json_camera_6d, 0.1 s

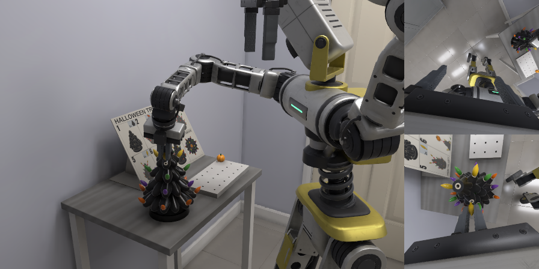R -116 63 1125, -6 78 63, 96 21 -17, 12. L 104 -158 677, 0 94 34, -14 -33 93, 110. Base. Camera 669, 0 -94 -34
{"right": {"position": [-0.116, 0.063, 1.125], "rotation": [0.266, -0.596, 0.758, 0.962, 0.211, -0.172], "gripper": 0.012}, "left": {"position": [0.104, -0.158, 0.677], "rotation": [-0.990, 0.050, -0.132, -0.141, -0.331, 0.933], "gripper": 0.110}, "base": [0.000, 0.000, 0.000]}

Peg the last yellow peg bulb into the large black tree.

{"right": {"position": [-0.116, 0.072, 1.126], "rotation": [0.266, -0.596, 0.758, 0.962, 0.211, -0.172], "gripper": 0.000}, "left": {"position": [0.104, -0.158, 0.677], "rotation": [-0.990, 0.050, -0.132, -0.141, -0.332, 0.933], "gripper": 0.110}, "base": [0.000, 0.000, 0.000]}
